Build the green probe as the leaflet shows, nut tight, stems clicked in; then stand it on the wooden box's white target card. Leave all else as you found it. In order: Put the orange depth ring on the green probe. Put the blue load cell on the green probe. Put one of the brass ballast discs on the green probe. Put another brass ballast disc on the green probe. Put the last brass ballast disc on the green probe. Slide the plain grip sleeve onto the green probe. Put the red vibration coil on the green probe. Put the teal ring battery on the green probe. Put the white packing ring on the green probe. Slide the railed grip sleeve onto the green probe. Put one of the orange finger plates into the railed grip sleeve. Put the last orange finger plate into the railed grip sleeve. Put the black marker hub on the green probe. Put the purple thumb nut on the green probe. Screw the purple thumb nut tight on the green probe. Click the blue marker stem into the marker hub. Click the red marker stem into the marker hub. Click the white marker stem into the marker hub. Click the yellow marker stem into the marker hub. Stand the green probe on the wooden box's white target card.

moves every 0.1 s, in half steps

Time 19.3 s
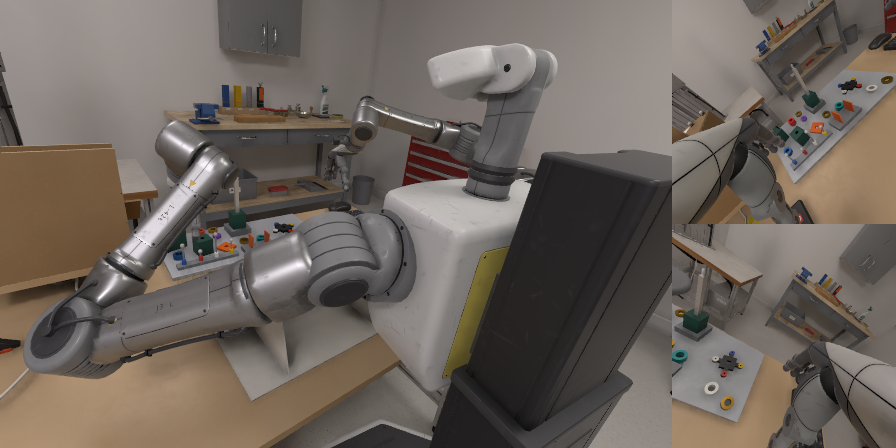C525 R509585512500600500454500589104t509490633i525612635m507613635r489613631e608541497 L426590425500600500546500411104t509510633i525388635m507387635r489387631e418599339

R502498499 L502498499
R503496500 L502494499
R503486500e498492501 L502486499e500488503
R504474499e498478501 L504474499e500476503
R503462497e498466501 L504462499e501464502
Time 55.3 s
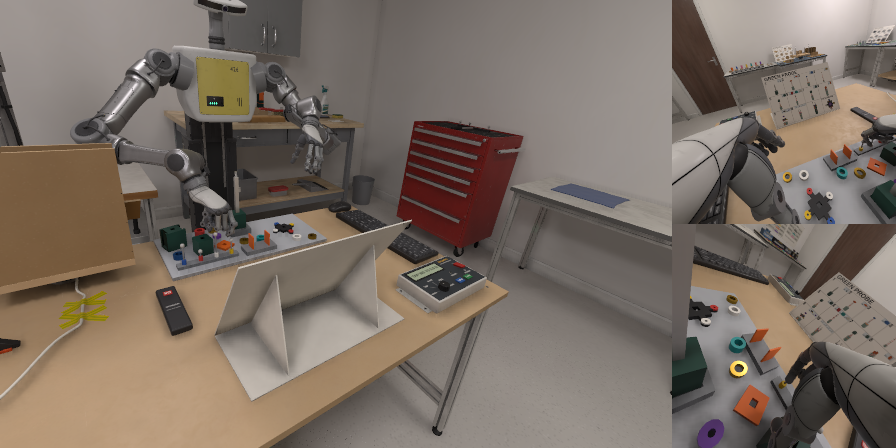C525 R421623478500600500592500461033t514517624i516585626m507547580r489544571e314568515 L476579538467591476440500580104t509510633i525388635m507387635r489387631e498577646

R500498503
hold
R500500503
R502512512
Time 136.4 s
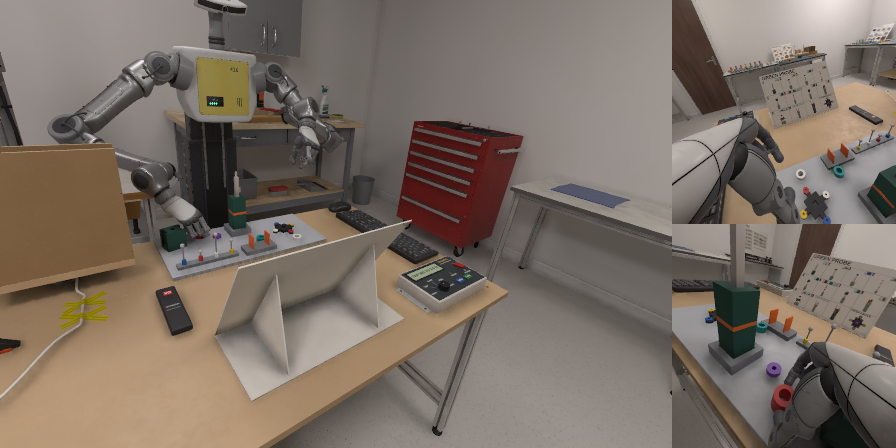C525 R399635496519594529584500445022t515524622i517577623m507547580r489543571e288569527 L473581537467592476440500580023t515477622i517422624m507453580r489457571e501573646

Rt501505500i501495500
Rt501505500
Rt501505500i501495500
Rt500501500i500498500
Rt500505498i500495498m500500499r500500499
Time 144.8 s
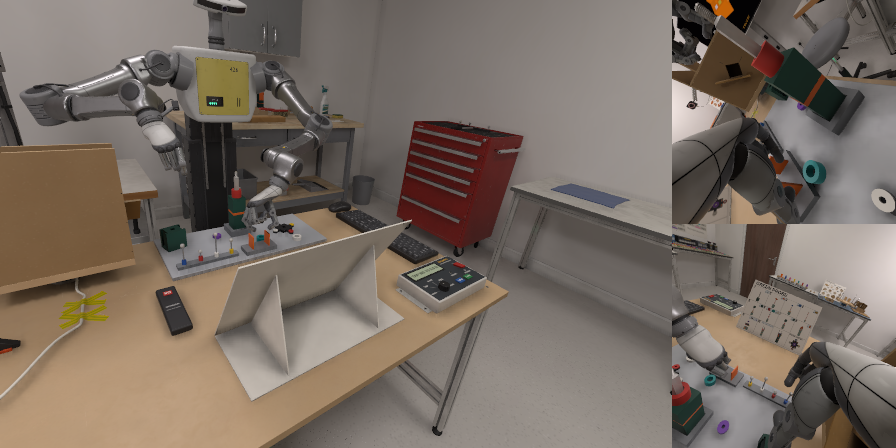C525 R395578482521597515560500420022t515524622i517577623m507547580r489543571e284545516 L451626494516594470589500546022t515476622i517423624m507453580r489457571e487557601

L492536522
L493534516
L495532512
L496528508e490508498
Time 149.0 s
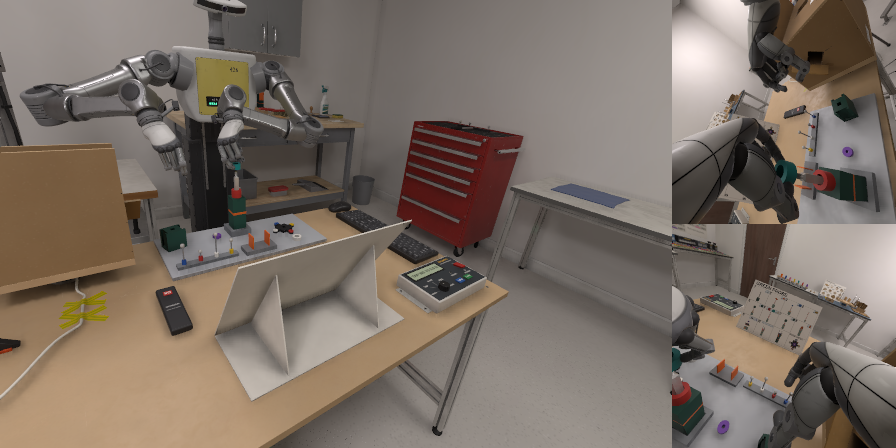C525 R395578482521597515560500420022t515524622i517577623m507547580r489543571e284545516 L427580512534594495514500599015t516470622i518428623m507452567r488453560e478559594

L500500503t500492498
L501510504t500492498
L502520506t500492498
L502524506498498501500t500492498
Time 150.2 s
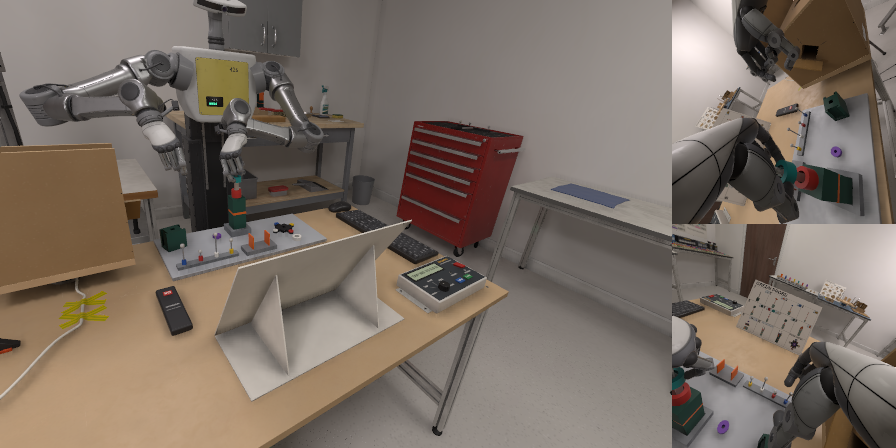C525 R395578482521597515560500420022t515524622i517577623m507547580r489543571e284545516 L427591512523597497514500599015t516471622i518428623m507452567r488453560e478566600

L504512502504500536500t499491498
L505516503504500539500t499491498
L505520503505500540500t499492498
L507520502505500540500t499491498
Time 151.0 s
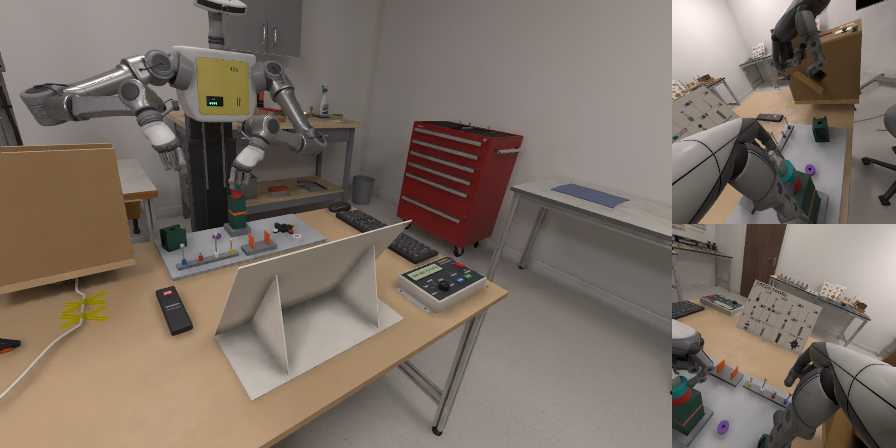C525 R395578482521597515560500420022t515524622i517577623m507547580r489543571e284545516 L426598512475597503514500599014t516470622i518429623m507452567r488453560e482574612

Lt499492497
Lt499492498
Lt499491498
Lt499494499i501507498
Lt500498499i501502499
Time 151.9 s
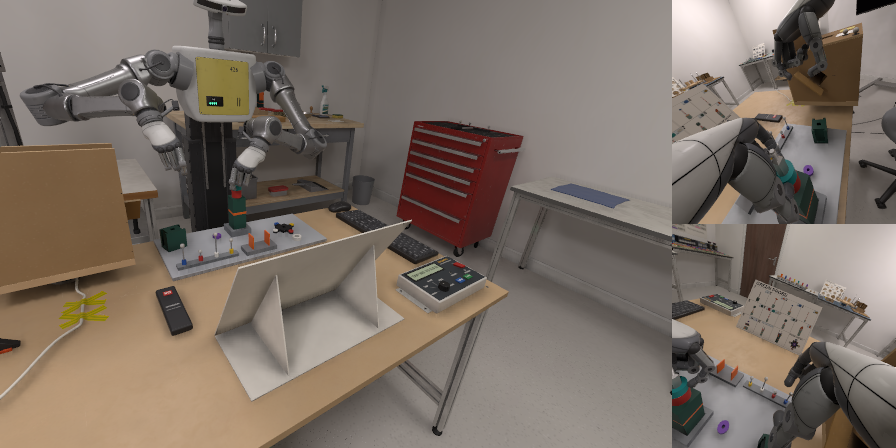C525 R395578482521597515560500420022t515524622i517577623m507547580r489543571e284545516 L426598512473596503514501599017t516472622i518427623m507452567r488453560e482575612

Lt499503500i499497500
Lt499504500i499496500
Lm500501502r500501502
Lt500501500m500501506r500502505
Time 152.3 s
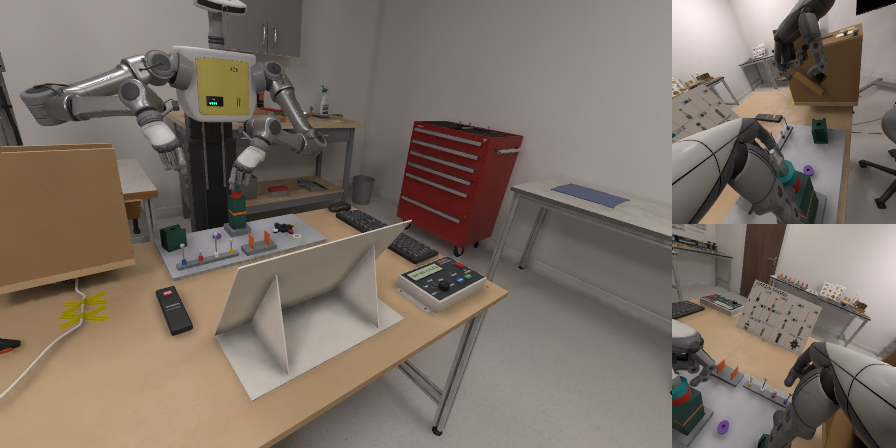C525 R395578482521597515560500420022t515524622i517577623m507547580r489543571e284545516 L426598512473596503514501599022t515476622i517423623m507452568r489454561e482575612

Lm500501509r501503507
Lm500501508r501502507
L503496503m500500506r500501505
L510496502t500501500m500500504r500500504
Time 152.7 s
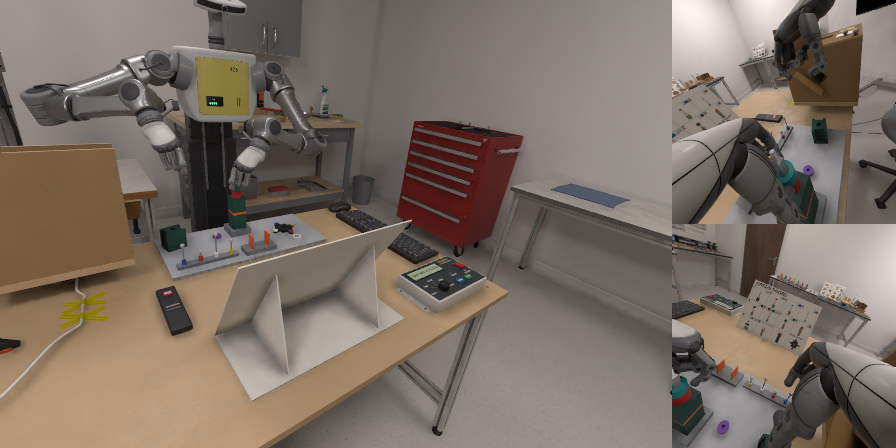C525 R395578482521597515560500420022t515524622i517577623m507547580r489543571e284545516 L426597512473596503514501599022t515476622i517423623m507453578r489457569e482574612

L520494499
L536488496
L550482494
L564488496501496502500
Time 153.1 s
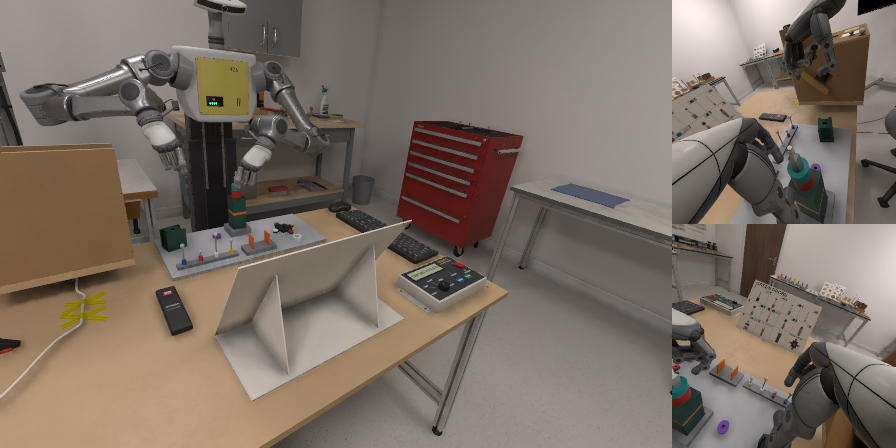C525 R395578482521597515560500420022t515524622i517577623m507547580r489543571e284545516 L433596511473596503514501599023t515477622i517423623m507453580r489457571e485572613

L577502495501494502500
L586524496500490500500
L590546498500488500500
L590558498500486500500
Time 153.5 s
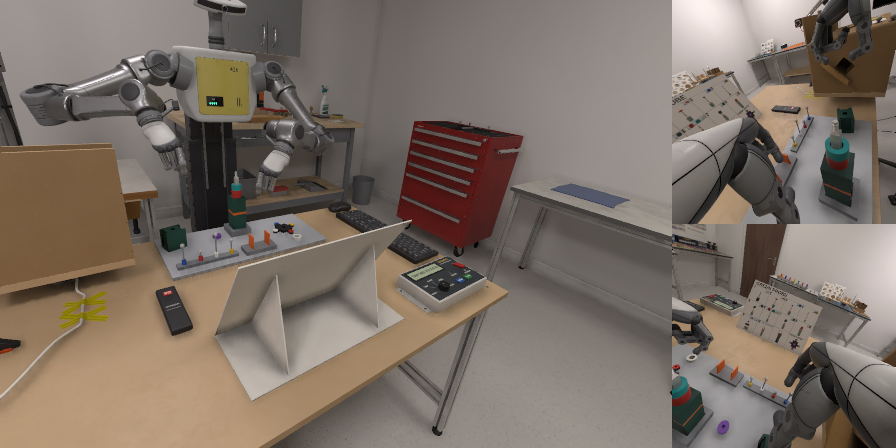C525 R395578482521597515560500420022t515524622i517577623m507547580r489543571e284545516 L449600510472596502508500600023t515477622i517423623m507453580r489457571e490571617

L590558498499484498500
L590558498499484498500
L590558498500484500500
L590556498500486500500
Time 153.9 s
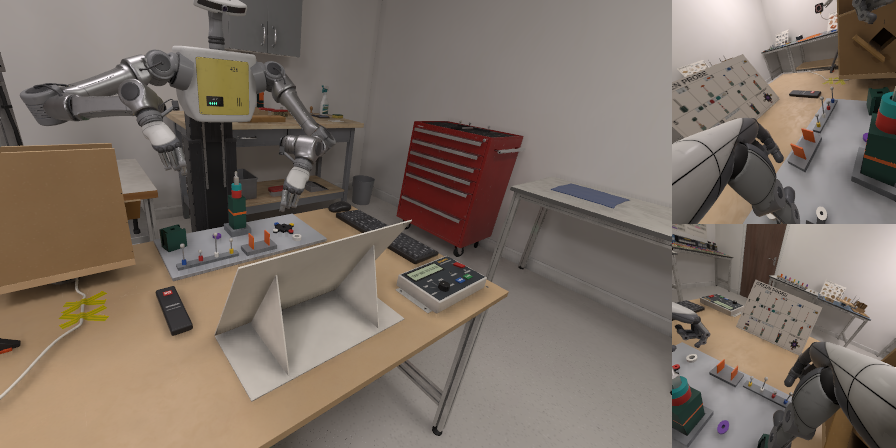C525 R395578482521597515560500420022t515524622i517577623m507547580r489543571e284545516 L468613509472596500497499600023t515477622i517423623m507453580r489457571e491573622

L584554497499486498500
L572548499499486498500
L557538499499490498500
L531520500499494498500
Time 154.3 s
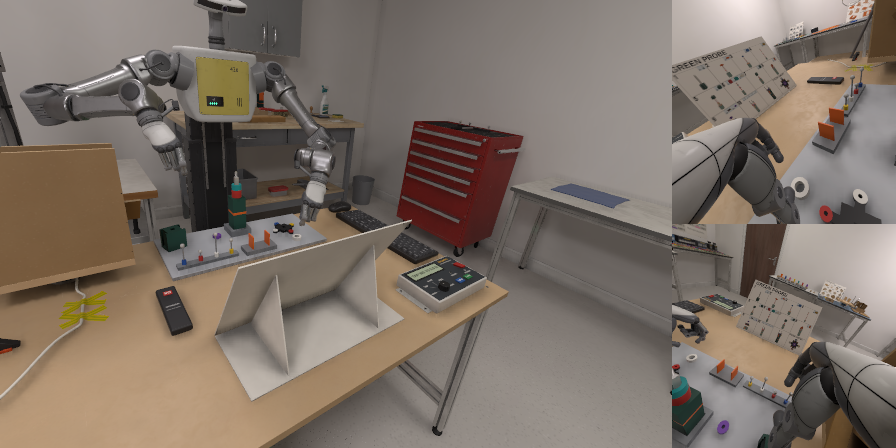C525 R395578482521597515560500420022t515524622i517577623m507547580r489543571e284545516 L483623508472596498489499599023t515477622i517423623m507453580r489457571e491573623

L511504501
L500498503
hold
L497500503t500499500
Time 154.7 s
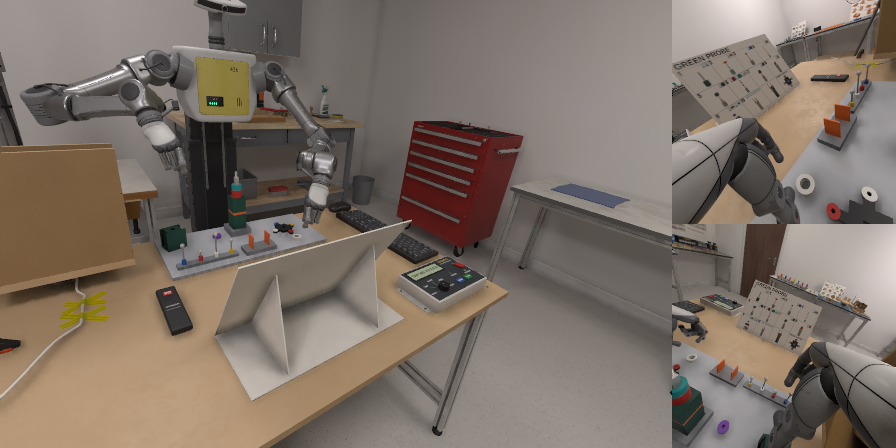C525 R395578482521597515560500420022t515524622i517577623m507547580r489543571e284545516 L485624508473596497488500599023t515477622i517423623m507453580r489457571e491573623

L490512501
L482526500
L479536500
L479536500
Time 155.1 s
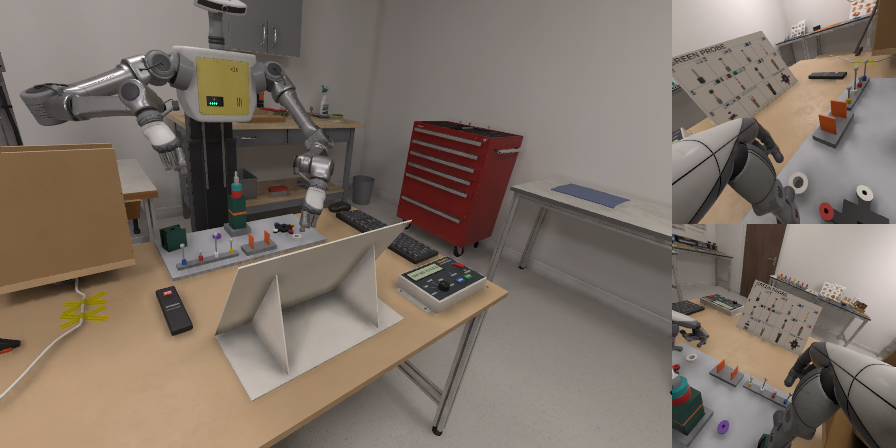C525 R395578482521597515560500420022t515524622i517577623m507547580r489543571e284545516 L482628507473596497488500599022t515476622i517423623m507453580r489457571e489576622

L483534501
L491530502
L494528502
L497524503
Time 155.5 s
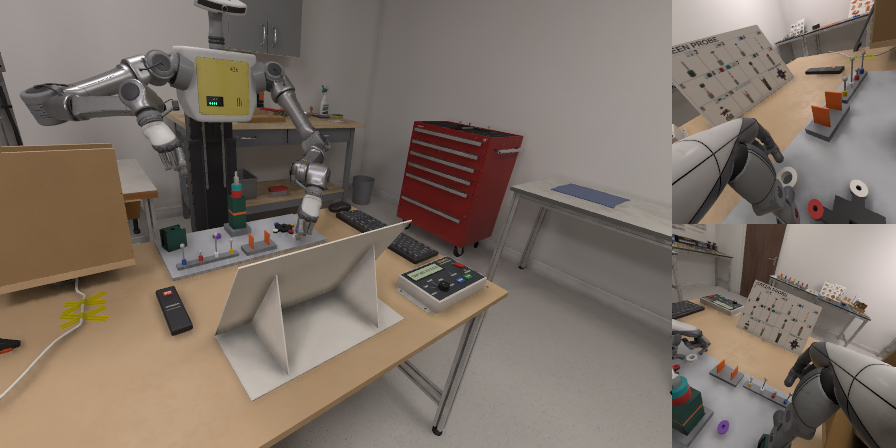C525 R395578482521597515560500420022t515524622i517577623m507547580r489543571e284545516 L479635507473596497488500599022t515476622i517423623m507453580r489457571e485578622

L500514503
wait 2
Lt500499500i500501500
Lt501496500i501505500
hold
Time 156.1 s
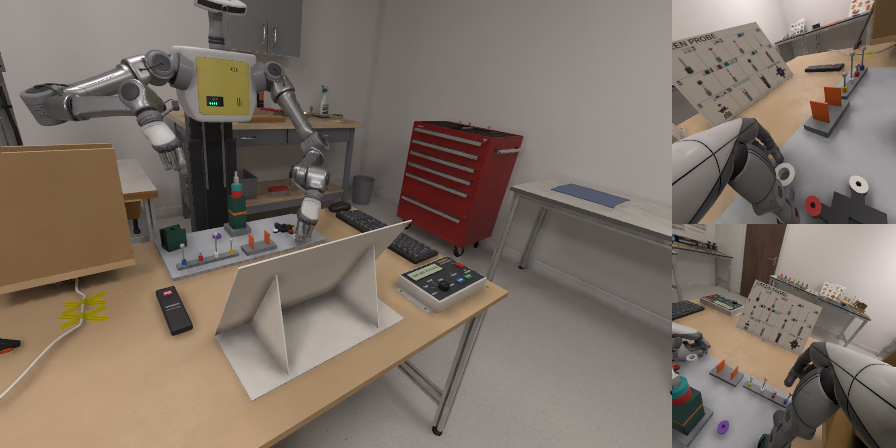C525 R395578482521597515560500420022t515524622i517577623m507547580r489543571e284545516 L479637507473596497488500599020t516475622i517424623m507453580r489457571e485579621

Lt501496500i501505500
Lt501496500i500502500
Lt500498500i500502499
Lt500496499i500505498m500500498r500500497
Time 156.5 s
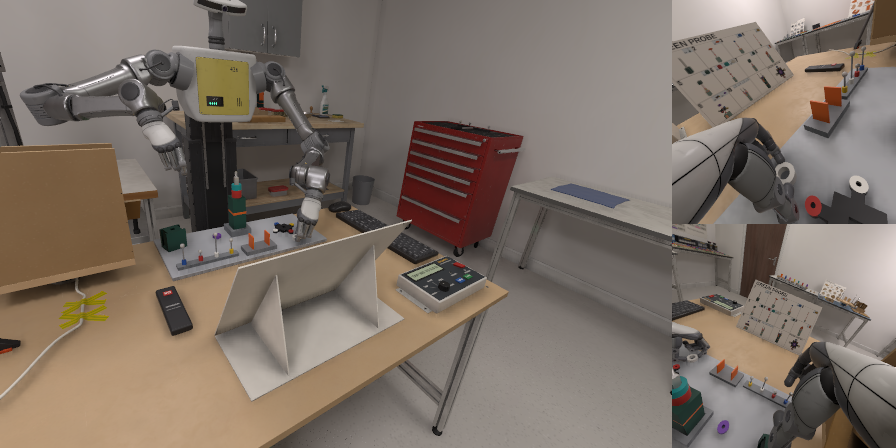C525 R395578482521597515560500420022t515524622i517577623m507547580r489543571e284545516 L479637507473596497488500599016t516472622i518427624m507453580r489457571e485579621

Lt500494498i501508497m500500496
L500496503t500494499r500500497
L500486503t500492499i501507498m500500497r500500497
L500472503t500492499m500500497r500500497
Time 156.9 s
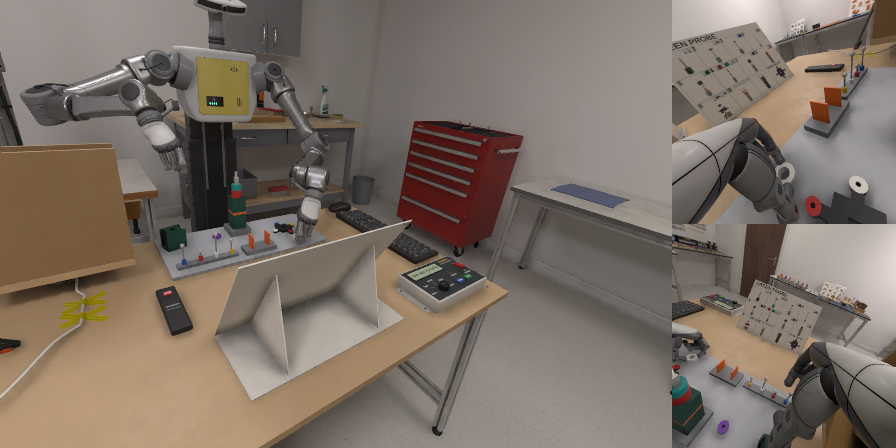C525 R395578482521597515560500420022t515524622i517577623m507547580r489543571e284545516 L479637507473596497488500599015t516472622i518429623m507453576r489457568e485579622

L493452504500498500500t500492498i501507498m500500497r500500497
L481438503500496500500t500493498m500500497r500499497
L460424505500494500500t500493498m500500497r500499497
L438414507500490500500
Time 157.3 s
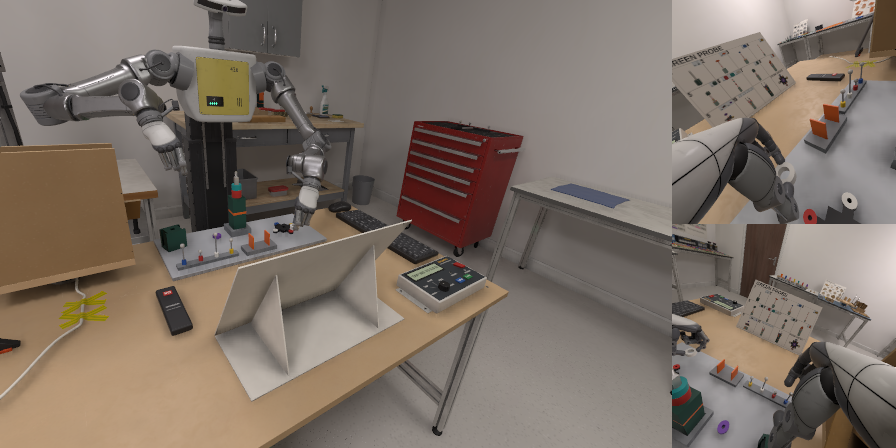C525 R395578482521597515560500420022t515524622i517577623m507547580r489543571e284545516 L475625507473596496485500599014t516471622i518428623m507453572r489456563e487578623

L427408509500488500500t500493499m500500497r500499497
L424408509500486500500t500493499m500499497e491500486
L424410509501486502500t500493498r500499498
L424414509501486502500t500493498r500498499
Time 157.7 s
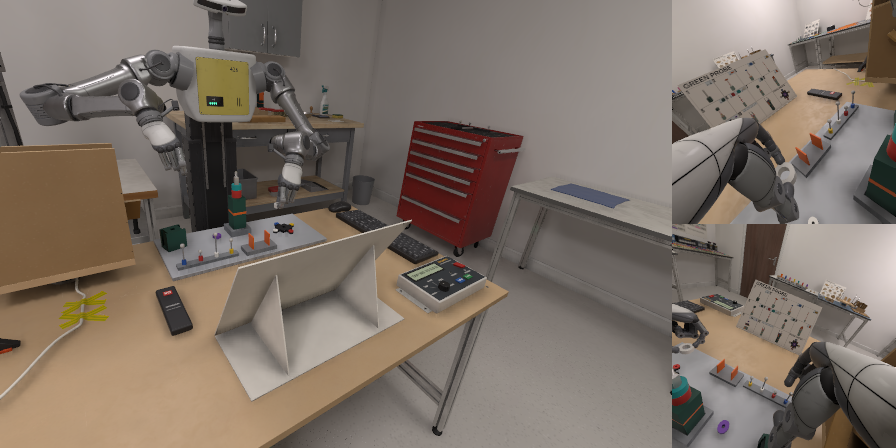C525 R395578482521597515560500420022t515524622i517577623m507547580r489543571e284545516 L460607509474596493475500597015t516471622i518428623m507452568r489455561e485579622

L422418510501486502500t500493498m500499499
L420424510500486500500t500493499
L418432511500486500500t500493499
L417438510503486500500t500493498
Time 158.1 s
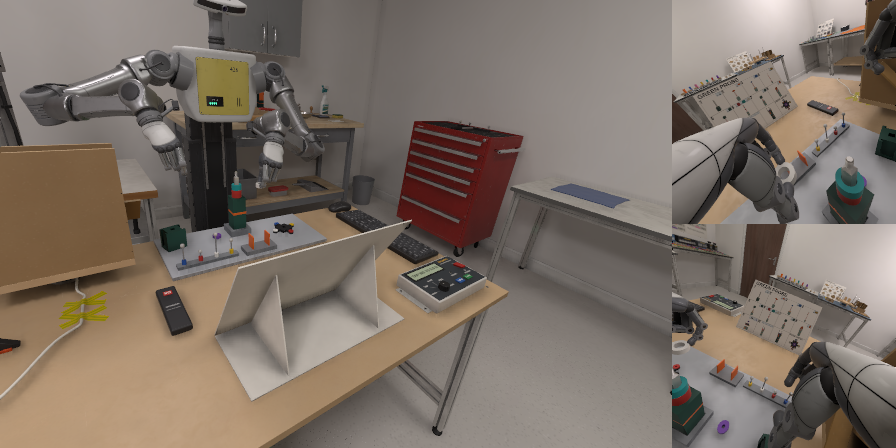C525 R395578482521597515560500420022t515524622i517577623m507547580r489543571e284545516 L445591510475596490465501594015t516471622i518428623m507451568r489453560e479579615

L417440510503486500500t500493498e475478448
L421442509500488500500t500493498e499456446
L434462508500490500500t500493498e511452454
L451480507501492502500t500493498e510460465
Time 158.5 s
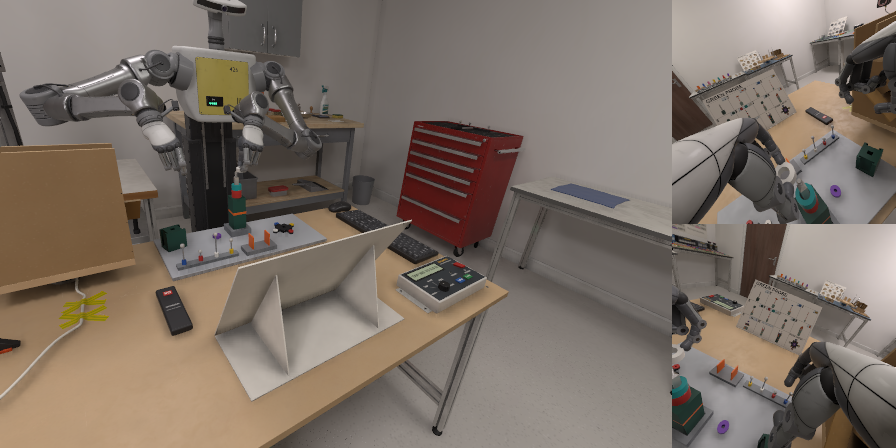C525 R395578482521597515560500420022t515524622i517577623m507547580r489543571e284545516 L429581512476596488456501590015t516471622i518428623m507451567r489453560e477573606

L471492506t500493499e503476479
L490496503500498500500t500493499
Lt500493499
Lt500493498
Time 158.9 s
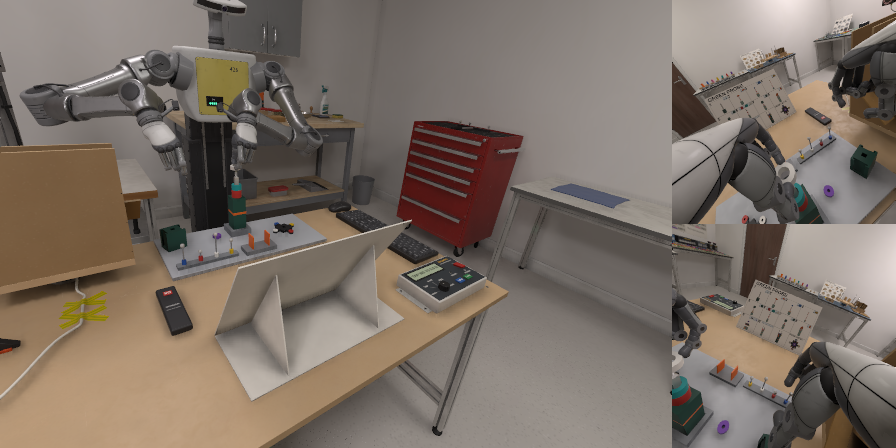C525 R395578482521597515560500420022t515524622i517577623m507547580r489543571e284545516 L426580512476596487454500589015t516471622i518428623m507451567r489453560e477571603

L500500503501502502500t500493498
L501506504t500493498
L502514506501500502500t500493498
L504520505t500493498
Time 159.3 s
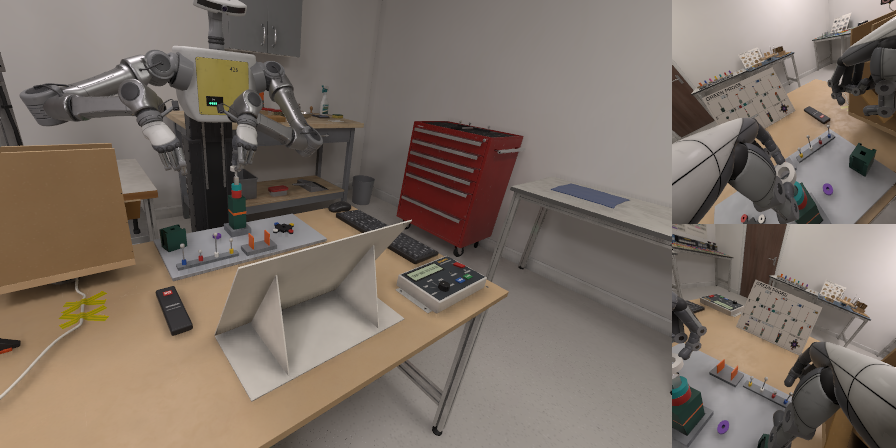C525 R395578482521597515560500420022t515524622i517577623m507547580r489543571e284545516 L426582512475596488455499589015t516471622i518428623m507451567r489453560e477571604

L501522504t500493498
L500520503t499493499
L500520503t499493499
L500520503t499493499
